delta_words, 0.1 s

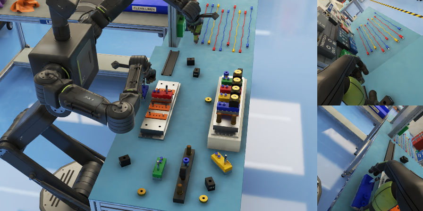R -102 1080 1499, -1 100 1, 18 -1 98, 91, tips 15 -6 124, 24 99 126, 6 101 125, -10 40 66, -21 39 60. L 152 991 1763, 1 100 3, -24 3 -97, 24, tips 17 -20 106, 16 -74 107, 7 -44 74, -10 -40 66, -21 -39 60. Base. Camera 1122, -2 62 79, 100 3 0

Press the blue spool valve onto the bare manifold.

R down 16 near 1 tipaway 0 close 26t500509500i500489500m500488500r500500500l500500499 L right 0t500500500i500500500m500500499r500500500l500500499
